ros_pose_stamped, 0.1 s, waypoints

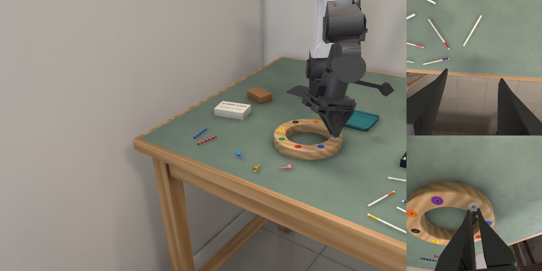R 290 -107 45, 24 -11 -96, 40 91 -1, 11. L 398 297 127, 3 -2 -100, 3 100 -2, 75. Camera 1073 344 535, -57 -67 -48, -73 68 -9
right_pose: {position: {x: 0.2905, y: -0.1067, z: 0.0451}, orientation: {x: 0.204, y: 0.970, z: -0.031, w: 0.130}}
right_gripper: {position: 0.0105}
left_pose: {position: {x: 0.3979, y: 0.2970, z: 0.1270}, orientation: {x: 0.014, y: 1.000, z: -0.009, w: 0.017}}
left_gripper: {position: 0.0750}

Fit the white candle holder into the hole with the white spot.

right_pose: {position: {x: 0.2906, y: -0.1066, z: 0.0402}, orientation: {x: 0.201, y: 0.970, z: -0.029, w: 0.131}}
right_gripper: {position: 0.0082}
left_pose: {position: {x: 0.3980, y: 0.2969, z: 0.1270}, orientation: {x: 0.014, y: 1.000, z: -0.009, w: 0.017}}
